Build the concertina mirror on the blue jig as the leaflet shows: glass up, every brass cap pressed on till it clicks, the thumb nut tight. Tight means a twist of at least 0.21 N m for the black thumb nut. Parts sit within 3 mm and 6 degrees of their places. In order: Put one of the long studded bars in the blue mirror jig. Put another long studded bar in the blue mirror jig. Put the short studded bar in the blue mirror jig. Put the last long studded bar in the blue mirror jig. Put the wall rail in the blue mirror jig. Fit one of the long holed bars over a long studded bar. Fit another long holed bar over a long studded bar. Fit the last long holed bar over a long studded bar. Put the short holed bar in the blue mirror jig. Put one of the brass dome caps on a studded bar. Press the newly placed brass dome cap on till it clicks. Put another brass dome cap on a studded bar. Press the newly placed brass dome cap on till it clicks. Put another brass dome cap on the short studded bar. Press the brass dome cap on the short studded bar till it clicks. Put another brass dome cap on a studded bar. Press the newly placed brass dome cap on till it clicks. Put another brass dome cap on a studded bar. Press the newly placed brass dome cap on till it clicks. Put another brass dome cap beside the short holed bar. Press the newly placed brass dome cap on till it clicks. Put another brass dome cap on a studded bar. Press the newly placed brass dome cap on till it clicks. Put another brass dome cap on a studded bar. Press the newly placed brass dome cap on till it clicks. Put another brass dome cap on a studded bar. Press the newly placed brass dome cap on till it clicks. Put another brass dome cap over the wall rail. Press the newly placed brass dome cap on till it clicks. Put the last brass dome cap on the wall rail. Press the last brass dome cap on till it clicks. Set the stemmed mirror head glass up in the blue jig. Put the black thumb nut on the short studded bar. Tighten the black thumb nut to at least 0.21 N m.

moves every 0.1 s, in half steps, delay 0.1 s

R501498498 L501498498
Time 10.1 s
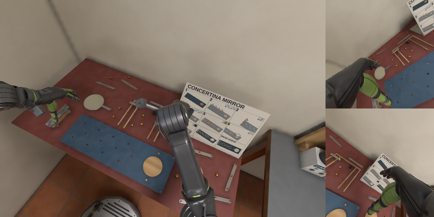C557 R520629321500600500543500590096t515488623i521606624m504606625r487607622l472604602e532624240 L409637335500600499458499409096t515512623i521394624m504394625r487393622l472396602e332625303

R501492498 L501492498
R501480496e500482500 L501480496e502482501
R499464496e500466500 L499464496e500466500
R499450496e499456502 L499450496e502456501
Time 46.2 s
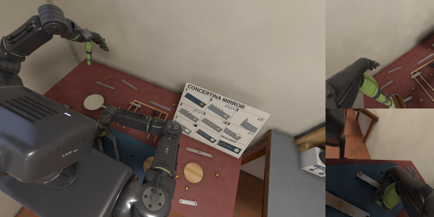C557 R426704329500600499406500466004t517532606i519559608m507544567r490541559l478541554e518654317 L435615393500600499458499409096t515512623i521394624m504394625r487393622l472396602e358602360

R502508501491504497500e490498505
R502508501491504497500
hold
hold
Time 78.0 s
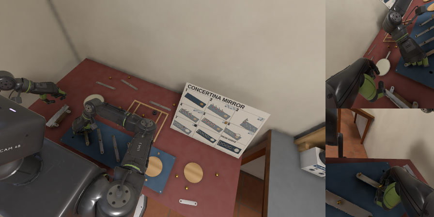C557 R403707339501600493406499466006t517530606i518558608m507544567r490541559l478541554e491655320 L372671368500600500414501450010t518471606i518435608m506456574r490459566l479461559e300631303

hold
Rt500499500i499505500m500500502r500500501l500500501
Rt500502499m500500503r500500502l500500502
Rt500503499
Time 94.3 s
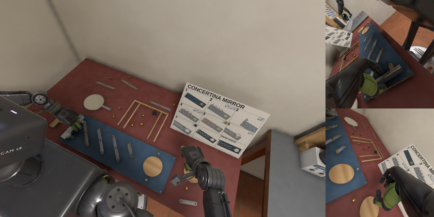C557 R535670293500600501481499598010t518529606i518565608m506543574r490540566l479539560e535608197 L385702345497600500409497540029t515476625i524431626m506431625r490460560l478460554e306622328

Lr500500502l501501505
L499496502r500500502
L499494502r500500502
L500482500r500500502
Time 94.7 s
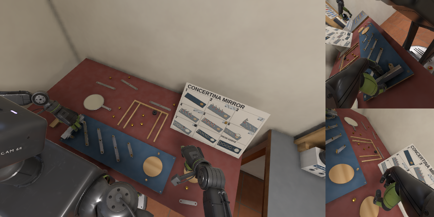C557 R535670293500600501482499598010t518529606i518565608m506543574r490540566l479539560e535608197 L385702345497600500409497540029t515475625i524432626m506431625r490460563l479461559e305622328

L501464503500496500500r500500502
L510450514500488500500
L526444530498480499500r500500501
L541454552498474499500t500496499i500503499m500501500
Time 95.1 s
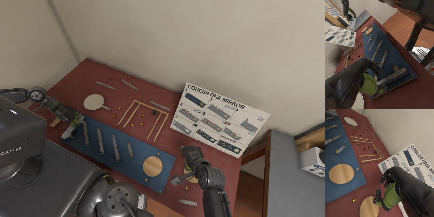C557 R535670293500600501481499598010t518529606i518565608m506543574r490540566l479539560e535608197 L387694347497600500406497535028t515475625i524432626m506431625r490460565l479461559e304622325

L554472571501470498500t501491498i499505499m500503499r500499499l500500498
L563488581501466498500t500497500i500503500m500501500r500499500l501500500
L565496581501466498500t500495499i500503499m500502499r500499499l500500499
L563498581501466498500t499504501i500498500m500500501r500500501l500500501
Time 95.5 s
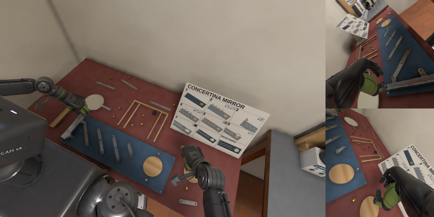C557 R535670293500600501482499598010t518529606i518565608m506543574r490540566l479539560e535608197 L399689362498600499401498513020t515470624i523436625m506433625r490459565l479461559e310620336

L563498581501466498500i500498500
L563500581501466498500
L563500581503466499500e556486557
L561500580503466499500e560486554
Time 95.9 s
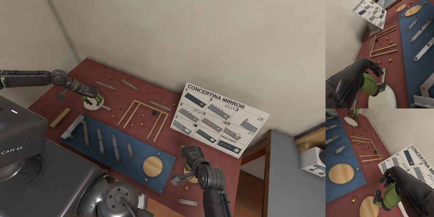C557 R535670293500600501482499598010t518529606i518565608m506543574r490540566l479539560e535608197 L412689380499600498401499488024t515473624i524434625m506433626r490460566l478461559e321619351

L561498580503466497500e565490552
L561500580503466497500e568496549
Re500502500 L563500581503466499500e571494545
L561502580503466499500e573494540
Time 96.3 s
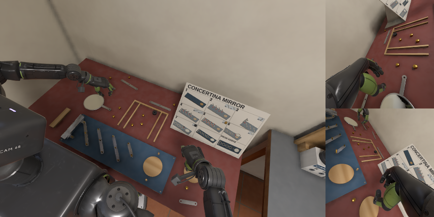C557 R535670293500600501482499598010t518529606i518565608m506543574r490540566l479539560e535607197 L426689397501600499407500463024t515473624i524434625m506433626r490460566l478461559e334616362

Re499508497 L561498580503466499500
L561496580503468499500
L561498582503468499500
L559508581503466499500
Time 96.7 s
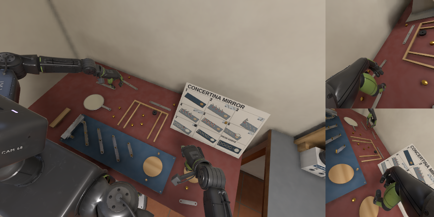C557 R535670293500600501482499598010t518529606i518565608m506543574r490540566l479539560e535608196 L440689415501600500418501442024t515473624i524434625m506433626r490460566l478461559e351615371

L559510580504466499500
L551522568504468499500
L536538550504472499500
L521546531502478501500
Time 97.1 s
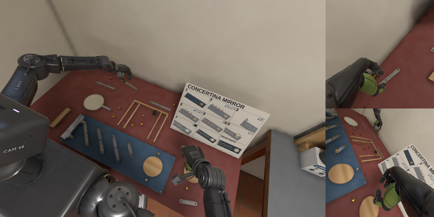C557 R536671293500600501481499598010t518529606i518565608m506543574r490540566l479539560e535608196 L452692431502600501435502424024t515473624i524434625m506433626r490460566l478461559e370619375

L507546515502484501500
L498534506
L494516500503496499500
hold
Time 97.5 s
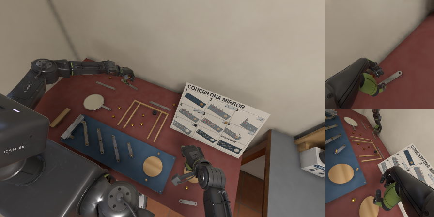C557 R535671293500600501481499598010t518529606i518565608m506543574r490540566l479539560e535608196 L454701434502600502442503418024t515473624i524434625m506433626r490460566l478461559e378625375

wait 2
L498498499
hold
L496498499
L494498498
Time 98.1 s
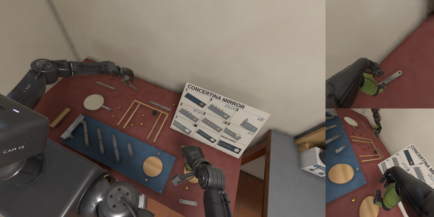C557 R536671293500600501482499598010t518529606i518565608m506543574r490540566l479539560e535608196 L454701434502600503443503418024t515473624i524434625m506433626r490460566l478461559e378625375

hold
hold
hold
L498504499
L496514501
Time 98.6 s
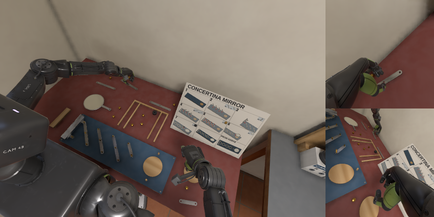C557 R535671293500600501481499598010t518529606i518565608m506543574r490540566l479539560e535608196 L454701434502600503443503418024t515473624i524434625m506433626r490460566l478461559e378625375

L496524501
L497524501
L498522499
L498516499
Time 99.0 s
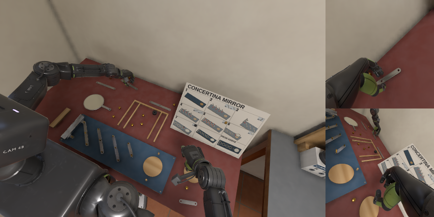C557 R535671293500600501482499598010t518529606i518565608m506543574r490540566l479539560e535608196 L453706434502600503443503418024t515473624i524434625m506433626r490460566l478461559e379628375

L498510499
L497508497
Lt501499500
L496506499
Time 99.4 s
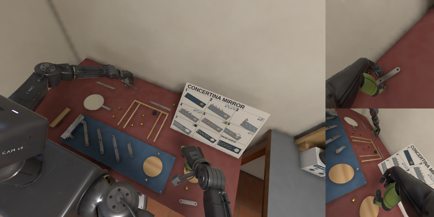C557 R535671293500600501482499598010t518529606i518565608m506543574r490540566l479539560e535608196 L453707434502600503443504418024t514473624i524434625m506433626r490460566l478461559e379630375

L498504499t501495500i500504500m500506500
hold
L498502499i500505500m500506500
Lt501494500i500505500m500506500
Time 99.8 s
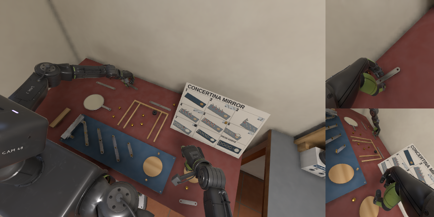C557 R535671293500600501481499598010t518529606i518565608m506543574r490540566l479539560e535608197 L453707434502600503443503418018t514471625i524437625m506438626r490460566l478461559e379630375

Lt501495500i500505500m500506500
Lt500495500i500505500m500501499
L497502497t500494499i500505500m500499499
Lt500498499i500505500
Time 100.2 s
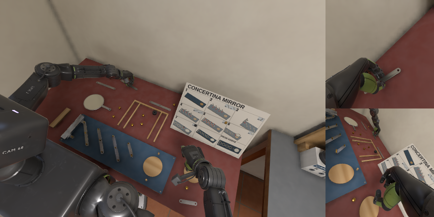C557 R536671293500600501481499598010t518529606i518565608m506543574r490540566l479539560e535608197 L454707434502600503443503418010t515467625i524443625m506442625r490460566l478461559e379630375

L496500499t501497499i500501500m500501500
Lt501494498i499502498m500503499
L496502499t501491498i499503498m500504499r500500497l501500498
hold
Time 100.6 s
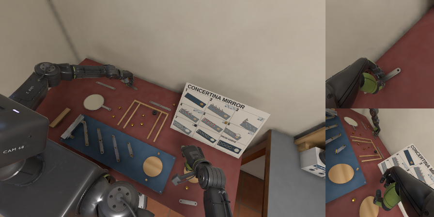C557 R536671293500600501482499598010t518529606i518565608m506543574r490540566l479539560e535608196 L454707434502600503443503418005t515464624i524445625m506443625r490460566l478461559e379629375

Lt501494498r500500497l501500497
Lt501494498m499503499r500500497l501500497
Li499503499r500500497
Lr500500497l500500498
Lr500500497l500500498
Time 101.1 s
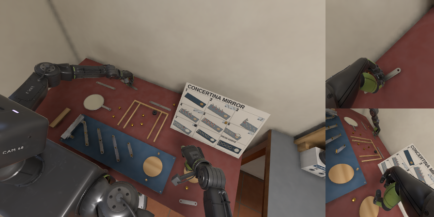C557 R535671293500600501482499598010t518529606i518565608m506543574r490540566l479539560e535608196 L453707434502600503443504418001t515461623i523446624m506444625r490460561l479461555e379630375

hold
Lr500499497l500499498
L498494499
L496490499
L497474497r499499499l500499499
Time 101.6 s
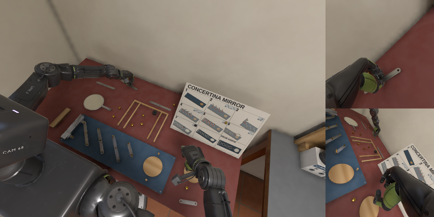C557 R535671293500600501482499598010t518529606i518565608m506543574r490540566l479539560e535608196 L453707434502600503443503418001t515461623i523446624m506444625r491459557l479460553e379629375

L497456497500502500500
L494440492500508500500r499499499l500499499
L488434481500518500500r500499499l500499499
L479438468500528500500r500498499
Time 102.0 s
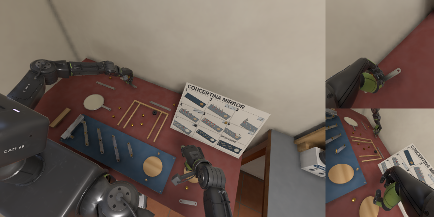C557 R535671293500600501481499598010t518529606i518565608m506543574r490540566l479539560e535608196 L453699433502600503441503420001t515461623i523446624m506444625r490458557l478459552e376625375

L471452454500536500500e442468497
L467470442500538500500
L464484437498538499500
L463492435498538499500
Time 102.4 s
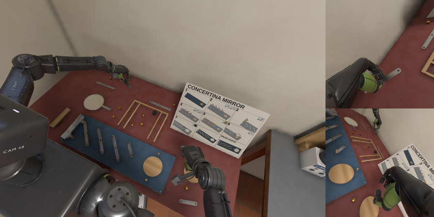C557 R535671293500600501482499598010t518529606i518565608m506543574r490540566l479539560e535608196 L448689424502600503423503436001t515461623i523447624m506444625r490457556l478458551e364619374

L461498434500540500500
L461500434500540500500
L463500436498538499500
L463500435498538499500e455504483
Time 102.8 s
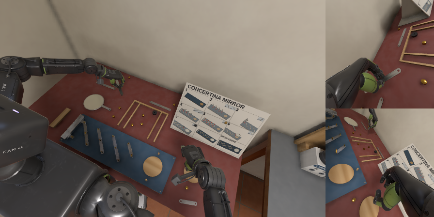C557 R535671293500600501482499598010t518529606i518565608m506543574r490540566l479539560e535608196 L441689411503600502408503460001t515461623i523447624m506444625r490457556l478458551e351620370

L463500435498538499500
L463498435500538500500
L463500435499538502500
L463500435497538501500
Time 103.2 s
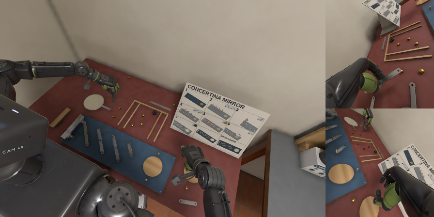C557 R535671293500600501482499598010t518529606i518565608m506543574r490540566l479539560e535608196 L433688397504600501401504487001t515461623i523447624m506444625r490457556l478458551e341621366

L463500435497538501500
L461498436500538500500
L463498436500538500500e474500483
L463500435498538499500e476496483
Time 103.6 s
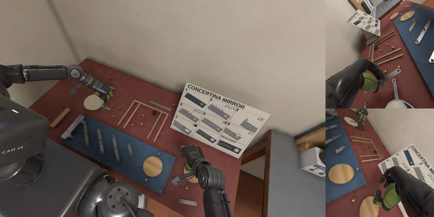C557 R535671293500600501482499598010t518529606i518565608m506543574r490540566l479539560e535608197 L426689383503600500401503516001t515461623i523447624m506444625r490457556l478458551e333623361

L463500435497540501500
L463500436499538502500
L464498437500538500500
L465498435498538499500
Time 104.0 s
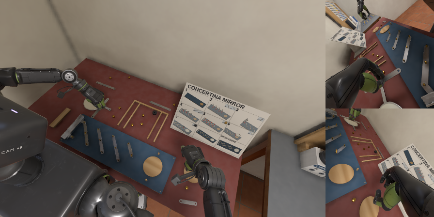C557 R535671293500600501482499598010t518529606i518565608m506543574r490540566l479539560e535608197 L418689369503600499410503543001t515461623i523447624m506444625r490457556l478458551e328623358

L465498435499538502500
L464498437499538502500
L463500436499538502500
L463502435498538499500
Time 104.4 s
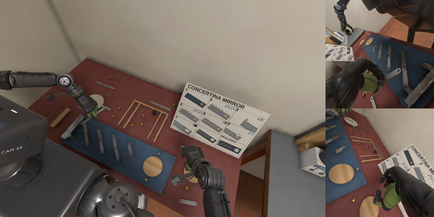C557 R535671293500600501481499598010t518529606i518565608m506543574r490540566l479539560e535608197 L411688355502600498426503567001t515461623i523447624m506444625r490457556l478458551e325624354

L465502435498538499500
L467506442499534502500e495494496
L472512452499530502500e496496499
L480518466500524500500
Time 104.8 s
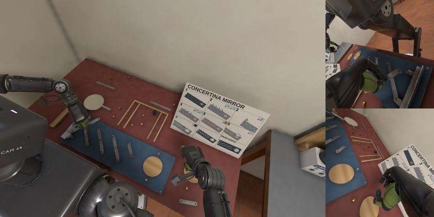C557 R535670293500600501481499598010t518529606i518565608m506543574r490540566l479539560e535608197 L404689341502600497447503584001t515461623i523447624m506444625r490457556l478458551e322624352

L489524477500520500500
L494522487500512500500
hold
L498502499
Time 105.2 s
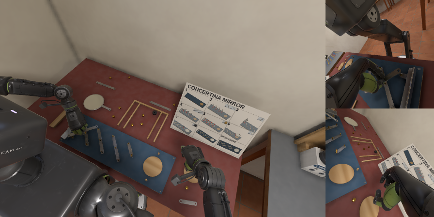C557 R535670293500600501482499598010t518529606i518565608m506543574r490540566l479539560e535608197 L401694336501600497460503591001t515461623i523447624m506444625r490457556l478458551e323625353

L499498502500500500500
hold
L500502500500502500500
L500506500500504500500
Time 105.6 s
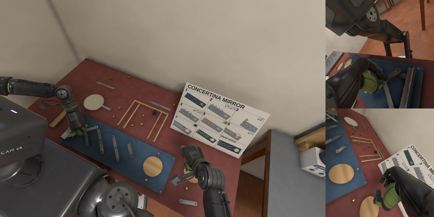C557 R535670293500600501482499598010t518529606i518565608m506543574r490540566l479539560e535608197 L401694336501600497460503592001t515461623i523447624m506444625r490457556l478458551e323625353

L501510503501504498500
L503512503501504498500
L502510501
hold
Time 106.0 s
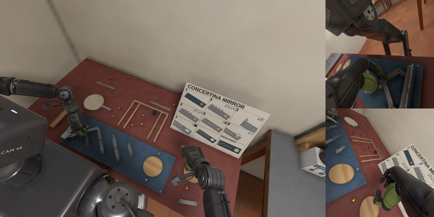C557 R535670293500600501482499598010t518529606i518565608m506543574r490540566l479539560e535608197 L401697336502600497463503593001t515461623i523447624m506444625r490457556l478458551e324626354

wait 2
L500500500501500498500
L500502500
L498504499
L498504499
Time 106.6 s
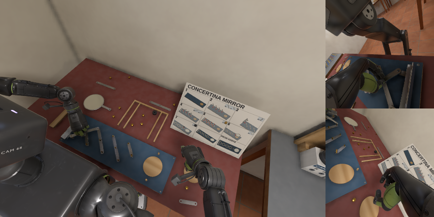C557 R535670293500600501482499598010t518529606i518565608m506543574r490540566l479539560e535608197 L401698336503600497463504593001t515461623i523447624m506444625r490457556l478458551e325626354

L500504500
L500506500
L498506499
L498506499
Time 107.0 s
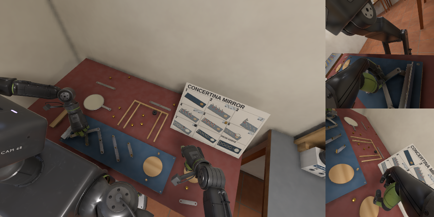C557 R535670293500600501482499598010t518529606i518565608m506543574r490540566l479539560e535608197 L401699336503600497463504593000t515461623i523446625m506446624r490457556l478458551e325627354

L498506499
L498506499
L498506499
hold
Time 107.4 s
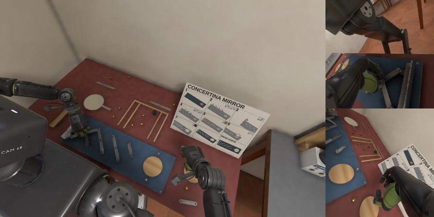C557 R535671293500600501482499598010t518529606i518565608m506543574r490540566l479539560e535608197 L401700336503600497463504593000t515461623i523446625m506447623r490457556l478458551e325627354

Lm500501500
Lt501494498
hold
Lt500497499m500501500
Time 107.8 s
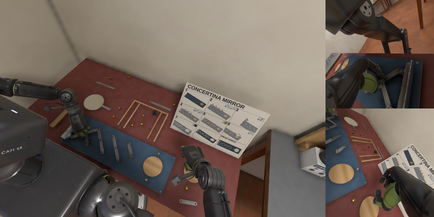C557 R535671293500600501482499598010t518529606i518565608m506543574r490540566l479539560e535608197 L401701336503600497463503593000t515460623i522448624m506446624r490457556l478458551e325628354

Lt500501500m500501500
Lt500502500i500498500m500498500
Lt500505500i500495500m500496500
Lt500508501i500490501m500491500r500501502l500501501
L500498500t500508501i501490501m500492501r500504504l501503503
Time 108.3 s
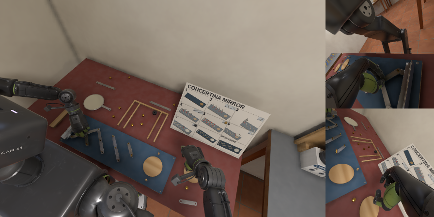C557 R535671293500600501481499598010t518529606i518565608m506543574r490540566l479539560e535608197 L401701336503600497463504593002t515462623i522447624m506444624r490457556l478458551e325628354

Lt500506501i501492501m500494501r500501505l500501504
Lt500504501i501495501r500501503l501501503
Lr500500506l500499504
Lm501499500l501501505
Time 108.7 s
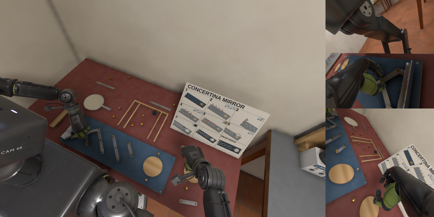C557 R535670293500600501481499598010t518529606i518565608m506543574r490540566l479539560e535608197 L401701336503600497463504593019t515470624i523436625m506436625r490459560l478460554e325628354

Lr500501505
Lr500500502
L500496500
L500494500
